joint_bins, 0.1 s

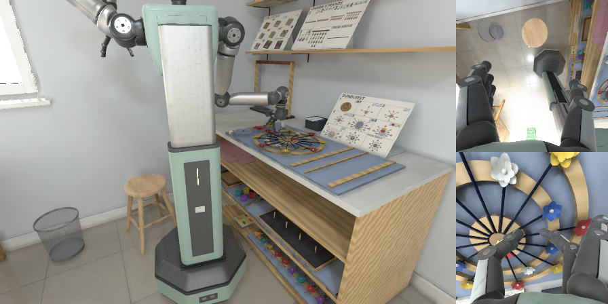R joints 20 -9 112 113 -44 -105 -79, 124 -535 865, 10 2 -99, 98 18 11, 27, tips 0 -24 145, 23 98 133, 0 21 147, -23 100 131. L joints 161 52 -139 121 -84 39 -127, 410 329 1315, 0 0 -100, 0 -100 0, 126, tips 0 76 145, 23 -74 147, 0 -74 147, -23 -74 147. Torso joints 887. Base. Camera -1142 111 1308, 89 -24 -38, -26 -96 -2

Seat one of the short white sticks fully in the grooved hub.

138 126 150 134 131 133 124 42 128 131 128 128 128 128 128 127 128 128 128 128 128 128 128 128 128 128 128 255 128 128 128 128 128 128 128 128 128 128 128 128 128 128 128 128
